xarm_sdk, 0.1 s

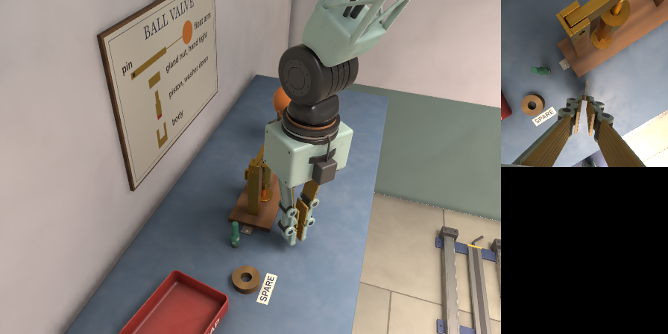R 681 -375 49, 1 -1 -100, -65 -76 0, 11. Camera 596 175 645, 24 -74 -63, -95 -32 2
arm.set_servo_cartesian([681.2, -375.4, 48.6, -179.7, -0.8, -40.9])
arm.set_gripper_position(53)

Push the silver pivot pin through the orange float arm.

arm.set_servo_cartesian([680.5, -385.9, 76.0, -179.3, -1.9, -32.1])
arm.set_gripper_position(2)
